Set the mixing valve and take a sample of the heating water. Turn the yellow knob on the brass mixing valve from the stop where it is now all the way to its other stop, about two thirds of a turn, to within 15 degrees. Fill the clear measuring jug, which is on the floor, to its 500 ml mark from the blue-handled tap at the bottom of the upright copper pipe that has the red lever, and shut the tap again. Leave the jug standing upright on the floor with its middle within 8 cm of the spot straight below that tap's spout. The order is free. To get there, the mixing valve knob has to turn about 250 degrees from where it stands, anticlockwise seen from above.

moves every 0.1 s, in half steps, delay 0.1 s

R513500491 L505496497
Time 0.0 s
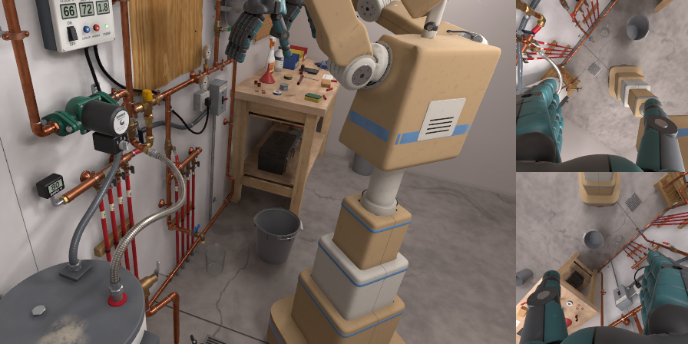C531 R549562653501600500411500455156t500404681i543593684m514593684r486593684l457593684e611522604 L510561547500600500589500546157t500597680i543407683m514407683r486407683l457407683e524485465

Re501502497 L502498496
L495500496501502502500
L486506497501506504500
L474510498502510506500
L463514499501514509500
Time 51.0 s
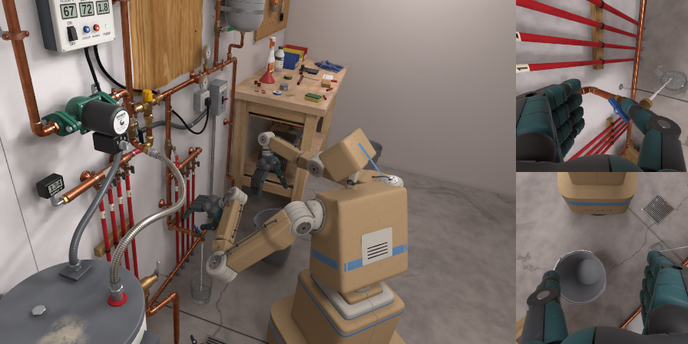C531 R545764662518592467411501454156t500404681i543593684m514593684r486593684l457593684e598703631 L455776596433571522567571477074t500551681i543452684m514452684r486452684l457452684e494758505

hold
hold
hold
hold
hold
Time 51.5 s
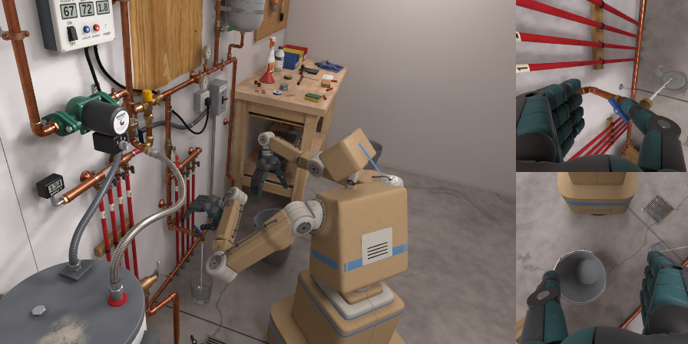C531 R545764662518592467411501454156t500404681i543593684m514593684r486593684l457593684e598703631 L455776596433571522567571477074t500551681i543452684m514452684r486452684l457452684e494758505

hold
hold
hold
hold
hold
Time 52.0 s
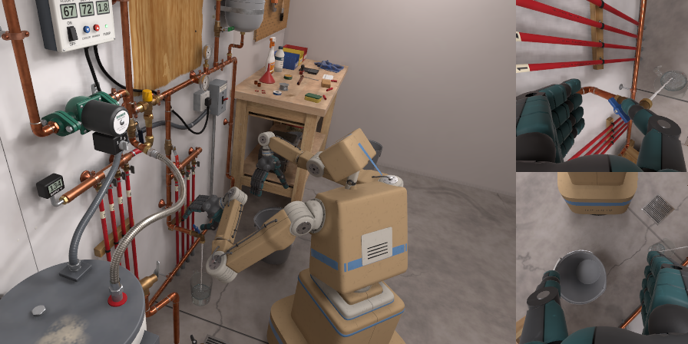C531 R545764662518592467411501454156t500404681i543593684m514593684r486593684l457593684e598703631 L455776596433571522567571477074t500551681i543452684m514452684r486452684l457452684e494758505

hold
hold
hold
hold
hold
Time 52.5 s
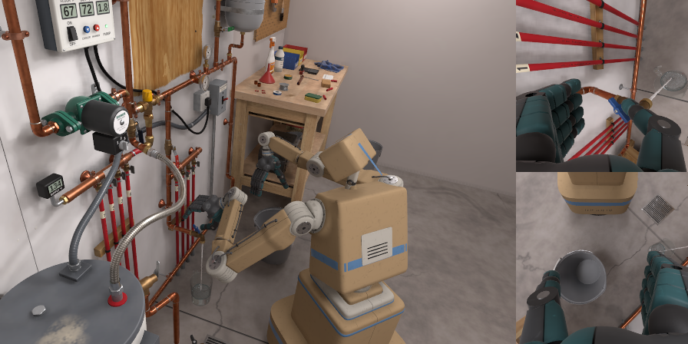C531 R545764662518592467411501454156t500404681i543593684m514593684r486593684l457593684e598703631 L455776596433571522567571477074t500551681i543452684m514452684r486452684l457452684e494758505

hold
hold
hold
hold
hold
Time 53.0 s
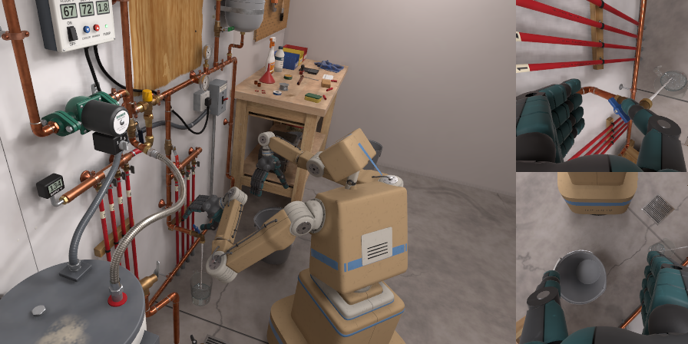C531 R545764662518592467411501454156t500404681i543593684m514593684r486593684l457593684e598703631 L455776596433571522567571477074t500551681i543452684m514452684r486452684l457452684e494758505

hold
hold
hold
hold
hold
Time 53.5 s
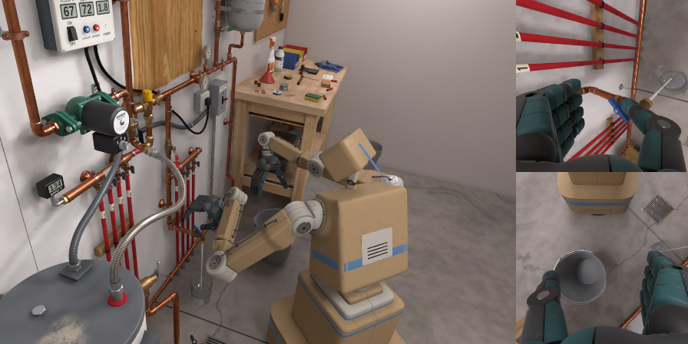C531 R545764662518592467411501454156t500404681i543593684m514593684r486593684l457593684e598703631 L455776596433571522567571477074t500551681i543452684m514452684r486452684l457452684e494758505

hold
hold
L500496486
L500496471
R512496489500500500500 L497496468
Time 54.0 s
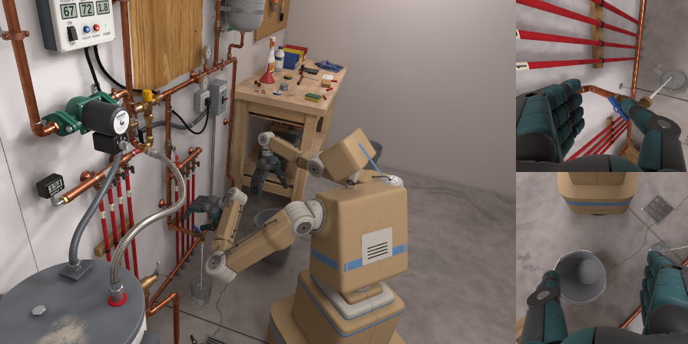C531 R545764662518592467411501454156t500404681i543593684m514593684r486593684l457593684e598703631 L455776593433571522567571477074t500551681i543452684m514452684r486452684l457452684e493755501

L493496471
L486496476
L479498476
L473498477
R510496490 L466498482
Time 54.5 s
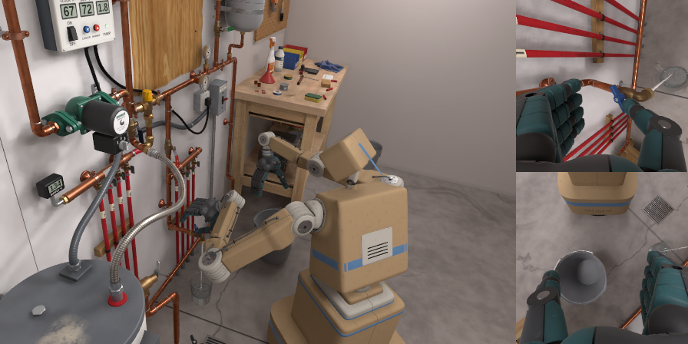C531 R545764662518592466411501454156t500404681i543593684m514593684r486593684l457593684e598703631 L452776588434571523568570479077t500554681i543452684m514452684r486452684l457452684e487744492

L462498490t500498500
L463498496
L473496499t500495500
L480496499t500492500
L500498490t500489500
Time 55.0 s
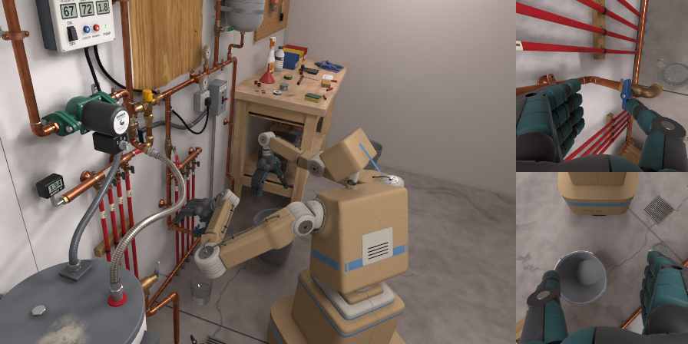C531 R545764662518592466411501454156t500404681i543593684m514593684r486593684l457593684e598703631 L448776587435573522569568478082t500560680i543452684m514452684r486452684l457452684e484737491

R507496493 L522498483t500487500
L541492489t500488500
L548484496t500494500
L533486499t500501500
Lt500503500
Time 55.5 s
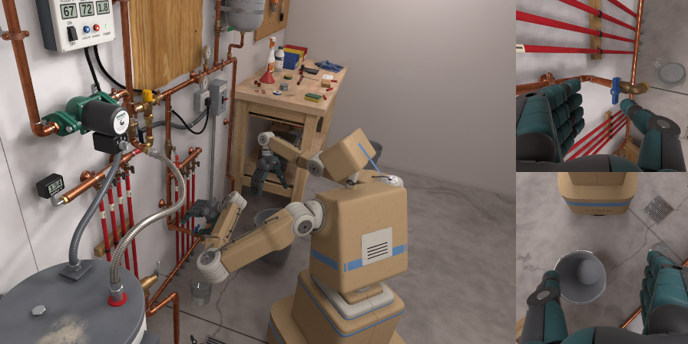C531 R545764662518592466411501454156t500404681i543593684m514593684r486593684l457593684e598703631 L457775585433571523567571478071t500549680i543452684m514452684r486452684l457452684e488745491

hold
L500494500t500503500
L502490499t500503500i500498500m500498500r500498500l500498500
L512478497t500508500i500492500m500492500r500492500l500492500
L523460494t500513500i500487500m500487500r500487500l500487500
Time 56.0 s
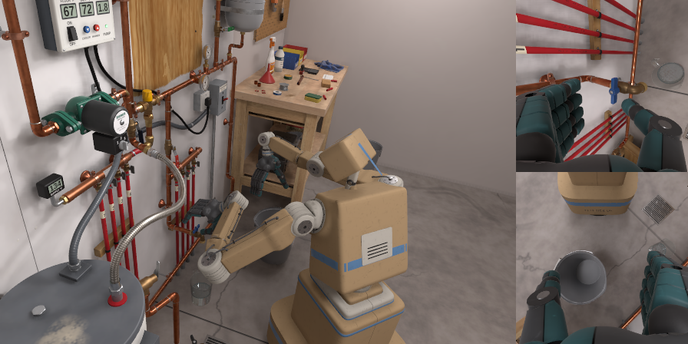C531 R545764662518592466411501454156t500404681i543593684m514593684r486593684l457593684e598703631 L458773586433571522567571478078t500553680i543449684m514449684r486449684l457449684e487744492

L528446495t500518500i500484500m500484500r500484500l500484500
L530442494t500520500i500482500m500482500r500482500l500482500
L529446493t500518500i500484500m500484500r500484500l500484500
L524454493t500513500
L514470495t500508500
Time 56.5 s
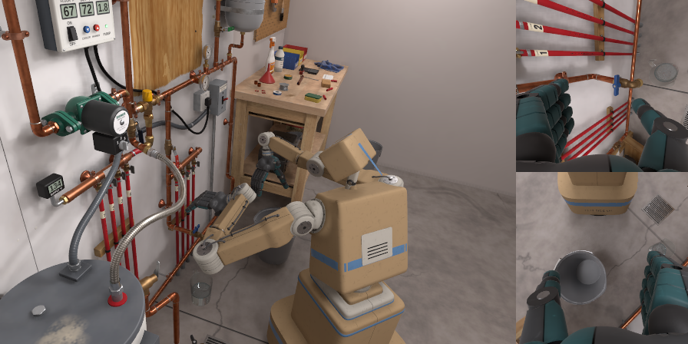C531 R545764662518592466411501454156t500404681i543593684m514593684r486593684l457593684e598703631 L465760585433570523567571478124t500576681i543426684m514426684r486426684l457426684e482735496

hold
L501494497500502500500
R512496492
hold
hold
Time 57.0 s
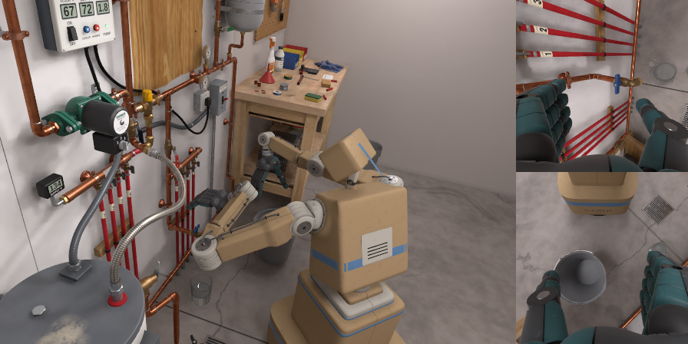C531 R545764662518592466411501454156t500404681i543593684m514593684r486593684l457593684e598703631 L466759584433571523567571477130t500579681i543424684m514424684r486424684l457424684e481732495

hold
hold
hold
hold
hold
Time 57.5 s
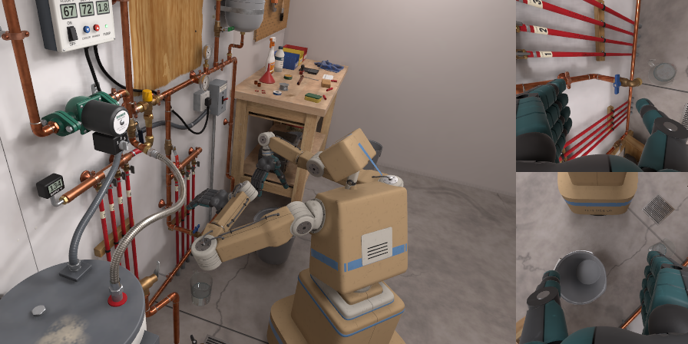C531 R545764662518592466411501454156t500404681i543593684m514593684r486593684l457593684e598703631 L466759585433571523567571477130t500580681i543424684m514424684r486424684l457424684e481732495

hold
hold
hold
hold
hold
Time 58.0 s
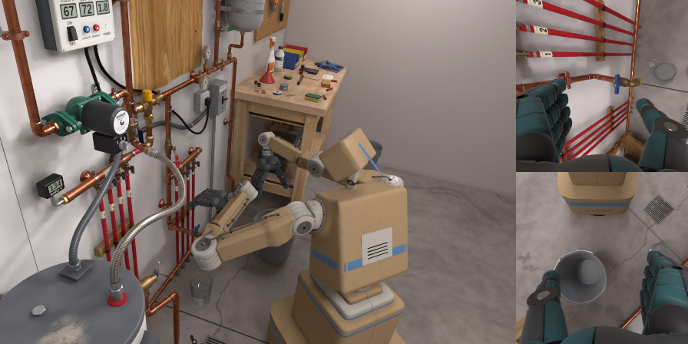C531 R545764662518592466411501454156t500404681i543593684m514593684r486593684l457593684e598703631 L466759585433571523567571477130t500580681i543424684m514424684r486424684l457424684e481732495

hold
hold
hold
hold
hold
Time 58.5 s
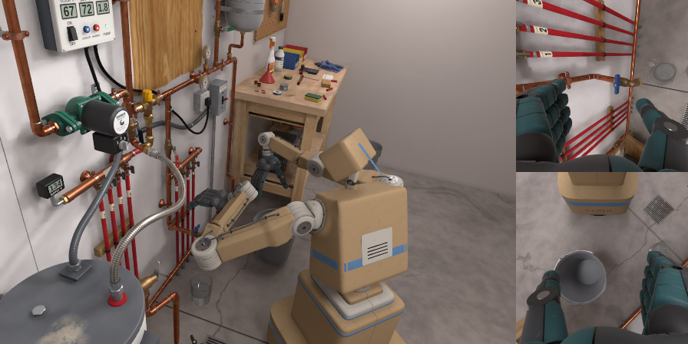C531 R545764662518592466411501454156t500404681i543593684m514593684r486593684l457593684e598703631 L466759585433571523567571477130t500580681i543424684m514424684r486424684l457424684e481732495

done
